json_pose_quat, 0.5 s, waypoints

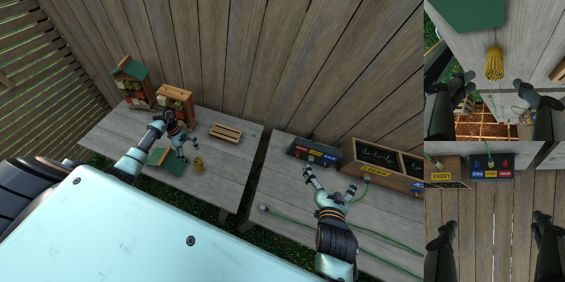R 478 -265 297, 96 -8 -28, 6 100 -7, 126, tips 0 -75 146, 12 74 147, -12 74 147. L 445 281 138, -7 -49 -87, 99 -14 0, 65, tips 0 42 145, 12 -41 147, -12 -41 147. Base. Camera 118 29 841, 52 22 -83, 40 -92 0
{"right": {"position": [0.478, -0.265, 0.297], "rotation": [0.600, 0.004, 0.799, -0.046], "gripper": 0.126, "thumb": [0.000, -0.075, 0.146], "index": [0.012, 0.074, 0.147], "middle": [-0.012, 0.074, 0.147]}, "left": {"position": [0.445, 0.281, 0.138], "rotation": [0.168, 0.729, 0.635, -0.193], "gripper": 0.065, "thumb": [0.000, 0.042, 0.145], "index": [0.012, -0.041, 0.147], "middle": [-0.012, -0.041, 0.147]}, "base": [0.000, 0.000, 0.000]}

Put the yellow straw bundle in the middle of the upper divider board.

{"left": {"position": [0.443, 0.260, 0.106], "rotation": [0.171, 0.730, 0.633, -0.193], "gripper": 0.066, "index": [0.012, -0.040, 0.147]}}
